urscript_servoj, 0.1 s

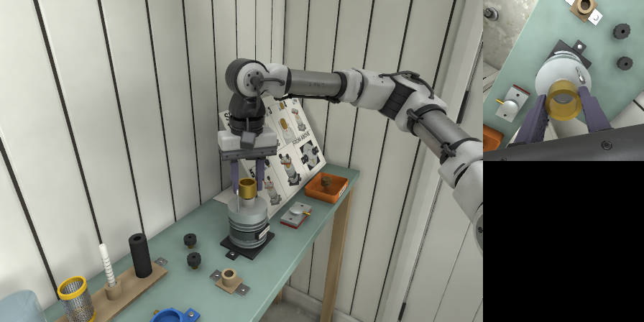R joints 45 106 -75 110 -70 98 -82, 669 100 148, 0 0 -100, 48 87 0, 40. Torso joints 526. Camera 276 469 445, 68 -61 -41, -67 -74 -2
servoj([0.7842, 1.8434, -1.3165, 1.9245, -1.2279, 1.7040, -1.4373])
rq_move(162)
set_torso([0.526])

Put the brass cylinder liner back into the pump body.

servoj([0.7852, 1.8377, -1.3238, 1.9276, -1.2356, 1.6987, -1.4387])
rq_move(184)
